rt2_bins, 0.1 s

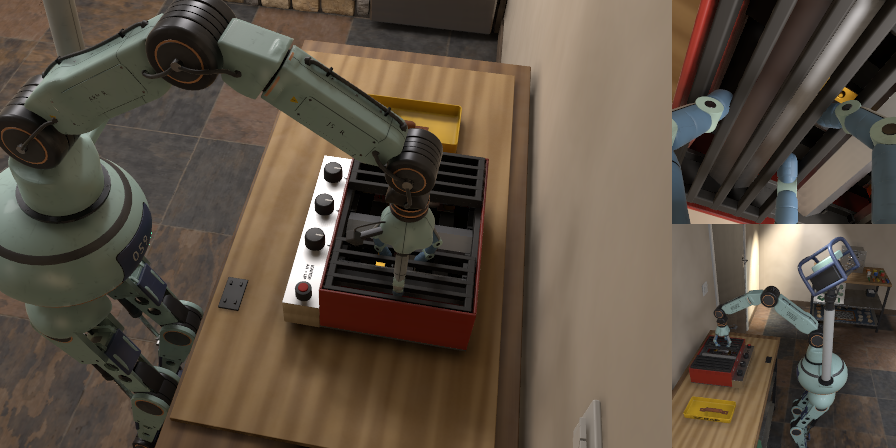R 606 -45 977, 0 0 -100, -1 100 0, 63, tips 0 -51 147, 28 19 145, -27 19 145. Base. Camera 634 -758 1954, -12 62 -77, 98 20 0

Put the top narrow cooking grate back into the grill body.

0 127 128 126 129 128 128 169 128 119 132 129 136 130 127 136 130 128 128 128
